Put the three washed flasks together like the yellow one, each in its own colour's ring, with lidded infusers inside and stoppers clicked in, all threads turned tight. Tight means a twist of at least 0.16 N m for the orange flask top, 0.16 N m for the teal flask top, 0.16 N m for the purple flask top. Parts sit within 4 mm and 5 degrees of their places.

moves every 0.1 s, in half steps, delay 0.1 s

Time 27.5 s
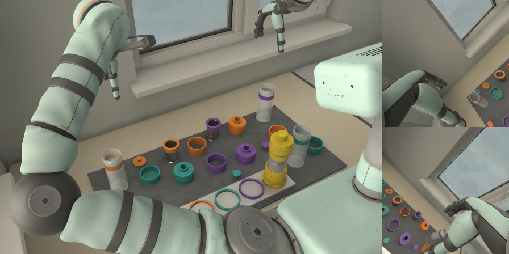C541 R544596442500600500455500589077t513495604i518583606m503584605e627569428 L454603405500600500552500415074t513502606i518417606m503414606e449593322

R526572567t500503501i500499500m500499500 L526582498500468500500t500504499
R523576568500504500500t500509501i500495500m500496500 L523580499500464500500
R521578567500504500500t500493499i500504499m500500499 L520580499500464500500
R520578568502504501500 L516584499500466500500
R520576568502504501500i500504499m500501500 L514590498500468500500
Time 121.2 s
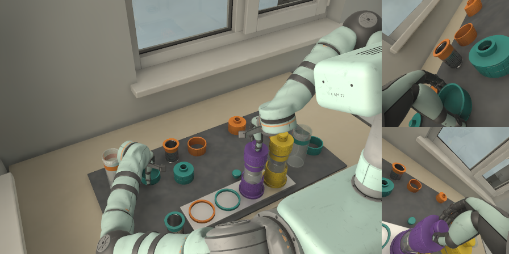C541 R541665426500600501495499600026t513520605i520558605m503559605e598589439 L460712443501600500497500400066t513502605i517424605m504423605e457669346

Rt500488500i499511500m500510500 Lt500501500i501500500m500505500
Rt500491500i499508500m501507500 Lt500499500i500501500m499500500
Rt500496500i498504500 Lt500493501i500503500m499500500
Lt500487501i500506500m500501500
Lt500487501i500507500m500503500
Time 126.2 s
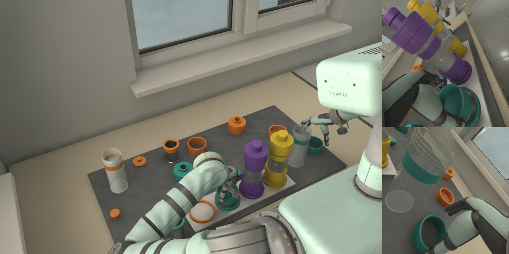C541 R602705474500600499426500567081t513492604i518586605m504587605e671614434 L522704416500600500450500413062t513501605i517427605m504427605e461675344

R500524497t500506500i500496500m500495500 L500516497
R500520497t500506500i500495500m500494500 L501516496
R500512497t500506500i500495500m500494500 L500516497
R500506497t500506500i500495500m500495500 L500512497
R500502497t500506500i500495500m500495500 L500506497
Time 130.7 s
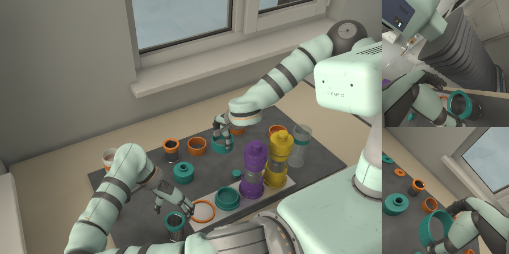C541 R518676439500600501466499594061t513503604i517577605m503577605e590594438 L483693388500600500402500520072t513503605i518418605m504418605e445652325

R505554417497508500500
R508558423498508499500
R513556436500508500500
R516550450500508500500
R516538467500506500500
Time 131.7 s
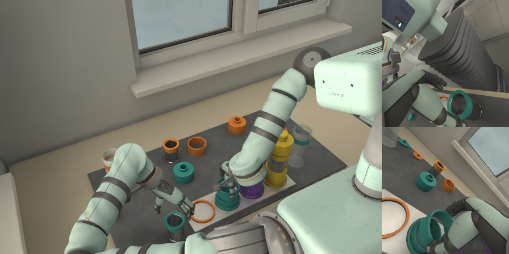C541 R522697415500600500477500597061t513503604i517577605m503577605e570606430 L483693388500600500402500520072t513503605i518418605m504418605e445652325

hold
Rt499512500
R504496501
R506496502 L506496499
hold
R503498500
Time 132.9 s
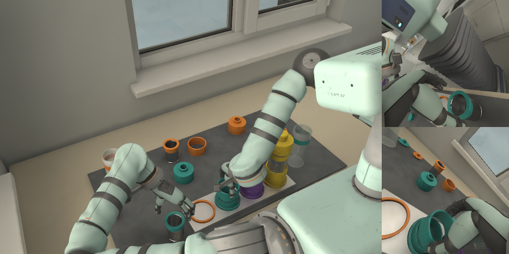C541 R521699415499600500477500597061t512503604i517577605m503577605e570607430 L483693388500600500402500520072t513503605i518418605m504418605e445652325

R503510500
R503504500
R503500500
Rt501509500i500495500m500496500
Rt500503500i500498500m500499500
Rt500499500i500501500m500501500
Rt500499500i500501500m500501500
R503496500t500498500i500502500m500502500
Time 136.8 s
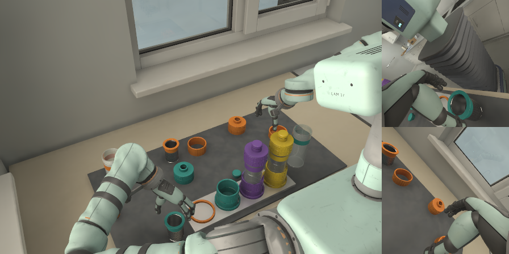C541 R558679469500600500450500587074t513496604i517583605m503583605e632597447 L483693388500600500402500520072t513503605i518418605m504418605e445652325

R581462465500468500500
R588480466498470499500
R580498471498474499500
R565510475498480499500
R545514481498488499500
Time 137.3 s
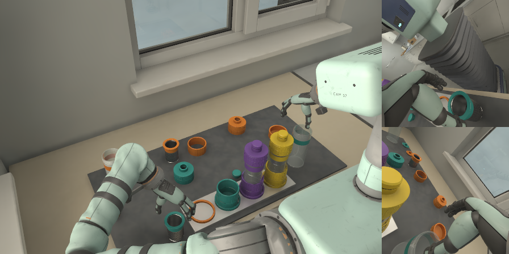C541 R579673460499600501429499570074t513496604i517583605m503583605e659595435 L483693388500600500402500520072t513503605i518418605m504418605e445652325

R526512487500494500500e529520486
R512506494
hold
R501496498
hold
R501498498
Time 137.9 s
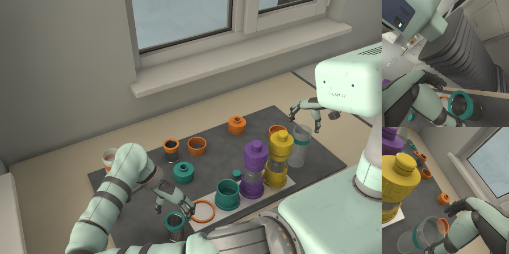C541 R584676458500600500426499567074t513496604i517583605m503583605e667598431 L483693388500600500402500520072t513503605i518418605m504418605e445653325

R500506500
R498514499t500505500i500497500m500497500
R498522499t500507500i500495500m500495500
R500526500i500495500m500495500
R501522498t500506500i500495500m500495500
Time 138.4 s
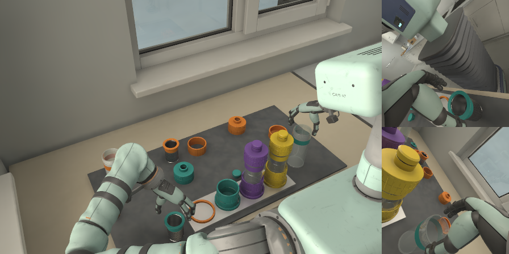C541 R583680459500600500426500567065t513502604i517579605m503579605e666600433 L483693388500600500402500520072t513503605i518418605m504418605e445653325

R501514498t500507500i500495500m500495500
R501508498i500495500m500495500
R501504498t500506500i500495500m500495500
Rt499500500i501500500m500495500
Rt500501500i500499500m500499500
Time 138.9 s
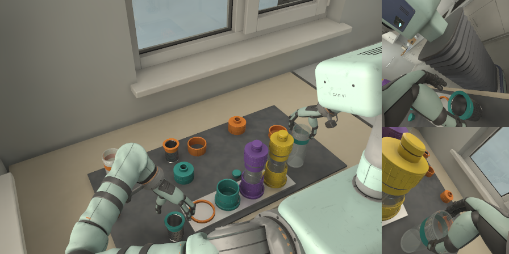C541 R584683459500600500426500567054t513507604i517573605m503573605e665602435 L483693388500600500402500520072t513503605i518418605m504418605e445653325

R501500498t500506500i500497500
Rt501512500i500494500m500499500
Ri500494500m500498500
Rt501511500i500493500m500496500
R501496498
R501486498
R498476499500498500500t500511499
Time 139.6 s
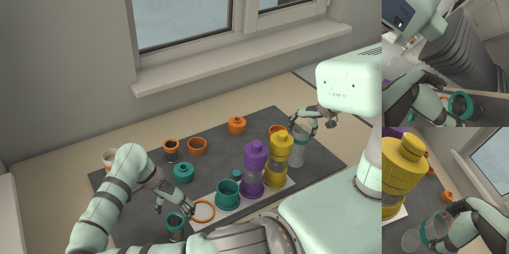C541 R584683458500600500426500567052t513508605i518573605m503572606e665602435 L483693388500600500402500520072t513503605i518418605m504418605e445653325

R494470498
R484468498500496500500
R461472499500492500500
R436476501500488500500
R415478499500484500500
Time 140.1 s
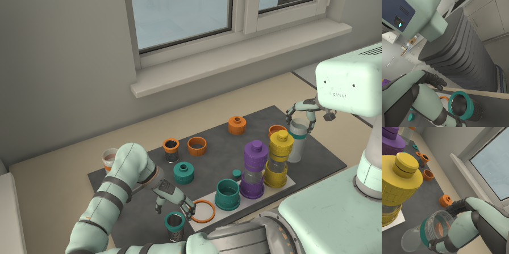C541 R579677459500600500423500564052t513508604i518573605m503573606e662598435 L483693388500600500402500520072t513503605i518418605m504418605e445653325

R406476495500482500500e415476533
R403474488502480501500e413476526
R403472481502478501500
R407470476500478503500
R409468473500478503500
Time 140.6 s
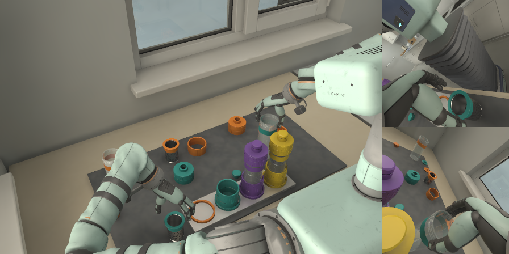C541 R553671457501600500413501549052t513508604i518573605m503573606e639592443 L483693388500600500402500520072t513503605i518418605m504418605e445653325

R411470466500478500500
R412470462500478500500
R415468454500478503500
R422468445500478503500
R437472436500478503500
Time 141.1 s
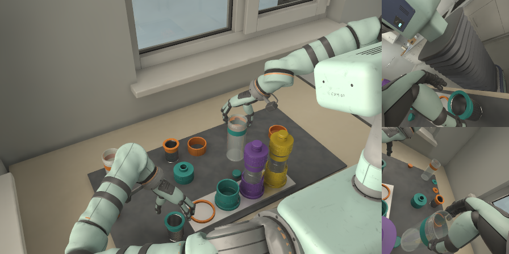C541 R528663447501600500405501530052t513508604i518573605m503573606e618589444 L483693388500600500402500520072t513503605i518418605m504418605e445652325

R454476430499480502500e453488486
R478482421500482500500
R500488414502484501500
R519498418499486502500
R530504430499490502500
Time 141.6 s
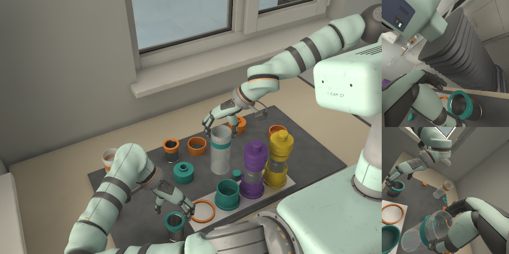C541 R517658427500600501401500512052t513508604i518573605m503573606e606585440 L483693388500600500402500520072t513503605i518418605m504418605e445652325

R528508454500494500500
R520508472
R509504487
hold
hold
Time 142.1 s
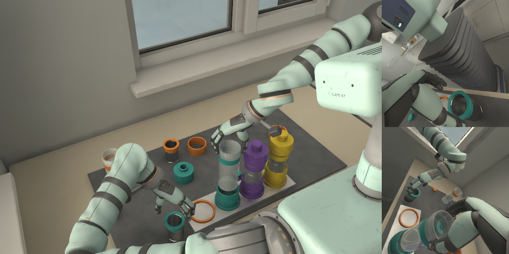C541 R522661416500600501400500507052t513508604i518573605m503573606e606583439 L483693388500600500402500520072t513503605i518418605m504418605e445653325

hold
Rt501511499i499493500
hold
R506498499
hold
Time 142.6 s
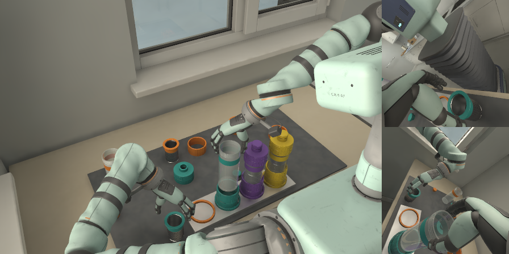C541 R522661416500600500400500507052t513508604i518573605m503573606e606583439 L483693388500600500402500520072t513503605i518418605m504418605e445652325

R504498498
hold
hold
R503498500 L506504499
R503502500 L507512500
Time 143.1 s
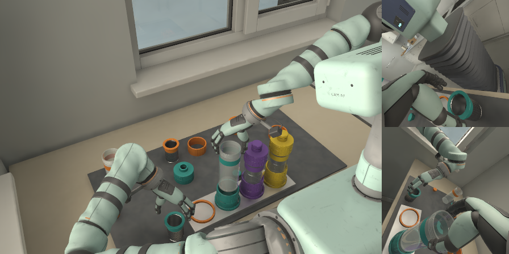C541 R522661416500600500400500507052t513508604i518573605m503573606e607583439 L483693388500600500402500520072t513503605i518418605m504418605e445652325

R504502501 L507520500
R506502499500500503500 L506524499t500497500i500502500m500503500
R504508498 L503520500t500495500i500504500m500505500
R504516498 L501514498i500504500m500505500
R503524500 L502508497499500502500t500496500i500504500m500505500
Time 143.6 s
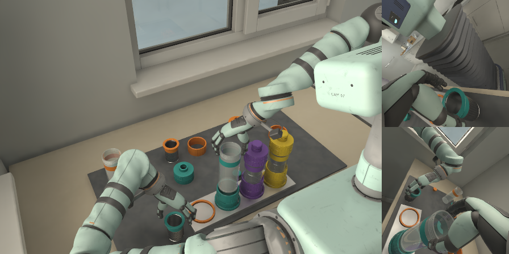C541 R522663416499600500400499507052t513508604i518573605m503573606e606585440 L484699388500600500402500520067t513500605i518420606m504421605e447656325

R503530500 L503502500t500496500i500504500m500505500
R503534500 L503500500t500496500i500504500m500505500
R504536498 Lt500496500i500504500m500505500
R504536498 Lt500496500i500504500m500505500
R504532498 L503496500t500496500i500504500m500505500
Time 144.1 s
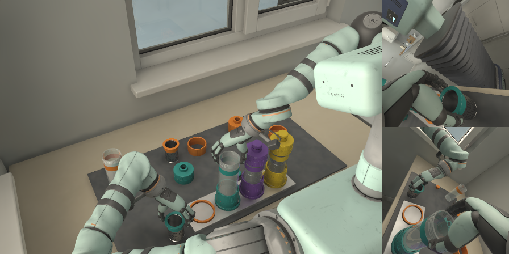C541 R522672416499600500400499507052t513508604i518573605m503573606e604592443 L484701388500600500402500520055t513495605i518426605m504428605e447657325

R503524500 Lt500501500i500504500m500499500
R503516500 Li500504500m500499500
R503510500 Lt500496500i500501500m500502500
R503504500 Lt500490500i500503500m500504500
R502500497 Lt500487499i500504499m500504499
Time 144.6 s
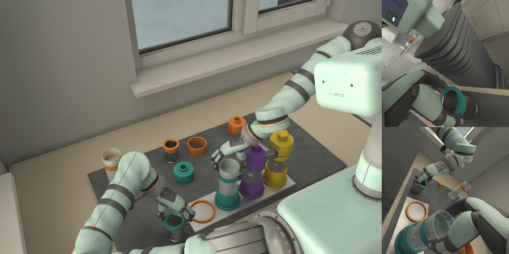C541 R522679416499600500400499507052t513508604i518573605m503573606e602597445 L484701388500600500402500520053t513496605i518430606m504429605e447657325

Rt500508500i500494500m501497499 Lt500489499
R503498500t500503500i500498500m500499500 Li500506499m500505499
Rt500499500i500501500m500501500 Lt501491500i500508500m500505500
Rt500499500i500502500m500502500
Rt500498500i500502500m500502500
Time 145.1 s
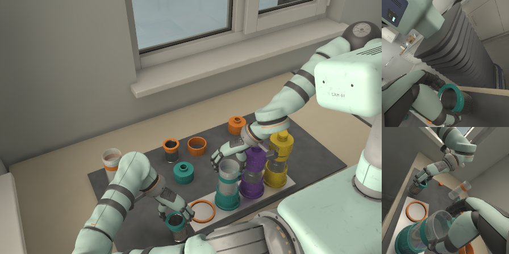C541 R522680416499600500400499507054t513507604i518574605m503573606e602598445 L484701388500600500402500520047t513491604i518431605m503432605e447657325

Rt500498500i500503500m500503500 Lt501489499
Rt500493500i500505500m500505500
Rt500491500i500507500m500507500
Rt500493500i500504500
hold
R504496498t500504500i500497500m500497500 L503494500
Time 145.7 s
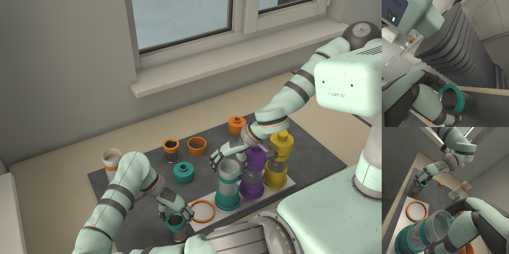C541 R522680416499600500400499507071t513498604i518582605m503581606e602598445 L484701388500600500402500520046t513491605i518432605m503433605e447657325

R504486498t500504501i500498501m500499500 L503486500
R503472500t500508501i500496501m500498500 L504472498
R504450501500502500500t499500500i499500500m500501500 L503450500500494500500
R509430501500504500500t499500500i500500499m500500499 L500430503500484500500
R520418507500506500500t500496500i500503500m500502500 L499416509500476500500
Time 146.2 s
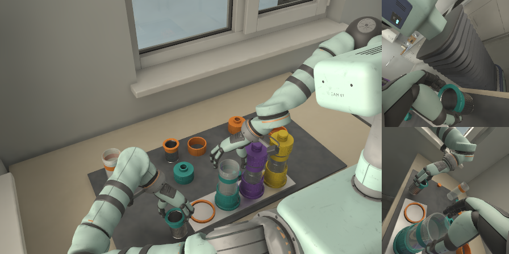C541 R522674416499600501400499507064t513503605i518578606m503580606e603593443 L484695388500600500402500519046t513491605i518432605m503433605e446653325

R534416514500506500500t500492499i500507499m500506500 L496408517500470500500
R553428525498508499500t500489498i500509499m500509500 L494412525500466500500
R569444534498510499500i500507499e585468484 L492418531500466500500e494466508
R580464542500510500500i500504499m500504500 L493424537500466500500
R585480546501508498500 L497430542501466498500
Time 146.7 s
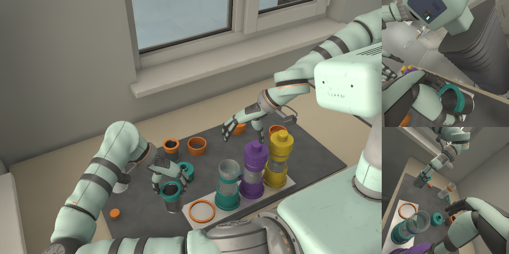C541 R533654421499600500401499514081t513492604i518588604m503588605e621580438 L482672394499600500401499490046t513491605i518432605m503433605e442640325

R582496543500508497500 L503436544501466498500
R572504536500506497500 L512440545500466500500
R551506524500504497500 L526446543500466500500
R532506513 L540454541502466501500
R515502506500502500500 L553466535502466501500
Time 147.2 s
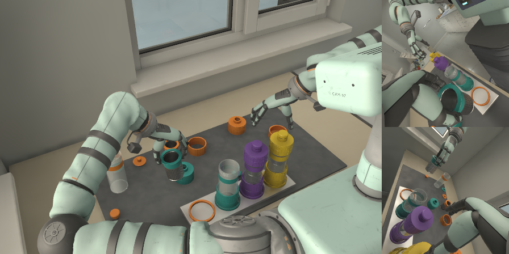C541 R552653432500600500402500520081t512490603i518588605m503589605e644583436 L484655406500600499409500458046t513491605i518432605m503433605e442633333

L562474529502466501500
L574484520501466498500
L580492512501466498500
R502498497 L584500506502466501500
L586508502502466501500
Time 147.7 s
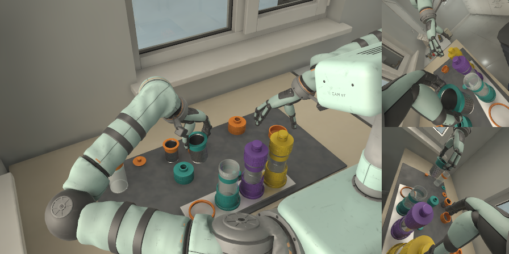C541 R554653433500600500402500521081t513490603i518588605m503589605e646583436 L501649414500600499428499431046t513491605i518432605m503433605e444627343

L582514502501470498500
L571518504501474498500
L549518503501482498500
L528514502501490498500t502489499i499506499
L513506499
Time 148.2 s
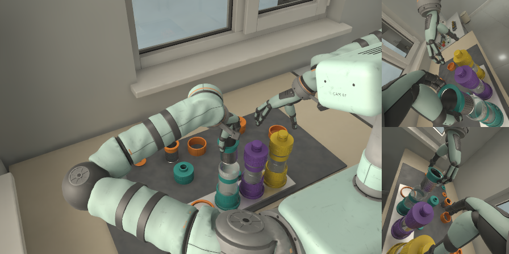C541 R554653433500600500402500521081t513490603i518588605m503589605e646583436 L521654416500600500448500414046t513491605i518432605m503433605e449624355

hold
hold
hold
hold
hold
R498498499 L498498499
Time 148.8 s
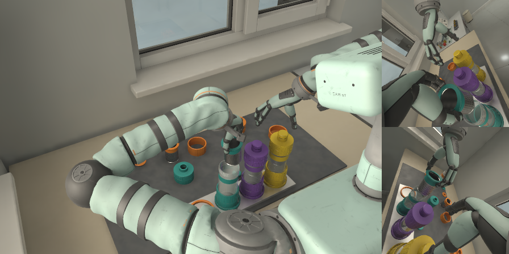C541 R554653433500600500402500521081t513490603i518588605m503589605e646583436 L522655416500600500450500414046t514491605i518432605m503433605e449625357

Lt499490499
hold
hold
hold
hold
